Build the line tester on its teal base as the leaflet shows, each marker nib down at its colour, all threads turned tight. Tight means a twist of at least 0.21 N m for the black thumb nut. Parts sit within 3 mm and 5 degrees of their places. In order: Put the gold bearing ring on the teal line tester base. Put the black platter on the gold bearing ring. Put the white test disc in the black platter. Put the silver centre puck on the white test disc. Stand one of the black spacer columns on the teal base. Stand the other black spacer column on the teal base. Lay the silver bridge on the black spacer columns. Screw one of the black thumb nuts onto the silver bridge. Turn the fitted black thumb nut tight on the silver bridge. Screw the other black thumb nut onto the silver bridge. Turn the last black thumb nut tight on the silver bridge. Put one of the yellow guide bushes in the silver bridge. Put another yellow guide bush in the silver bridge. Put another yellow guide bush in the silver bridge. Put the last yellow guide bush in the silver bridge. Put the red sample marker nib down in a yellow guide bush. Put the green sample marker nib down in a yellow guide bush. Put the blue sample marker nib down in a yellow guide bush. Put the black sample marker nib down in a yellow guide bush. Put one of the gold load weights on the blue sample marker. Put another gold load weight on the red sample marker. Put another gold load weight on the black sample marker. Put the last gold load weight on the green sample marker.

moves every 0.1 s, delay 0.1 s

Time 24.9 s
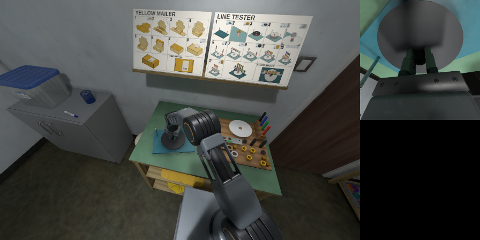C548 R488683375500600500594500465023e517579315

hold
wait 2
R500500500500500500511
hold
hold
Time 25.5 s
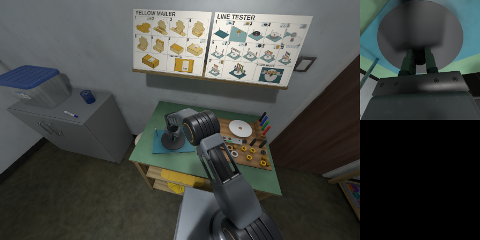C548 R489684375500600500594500465024e517580315

hold
hold
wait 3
R500492500
R501484500
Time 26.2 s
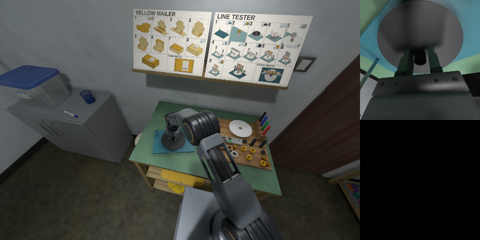C548 R489683375500600500594500465034e517580315

R506474500500499498500
R515471499501498495540
R529477497502496491540
R542488495502494487540
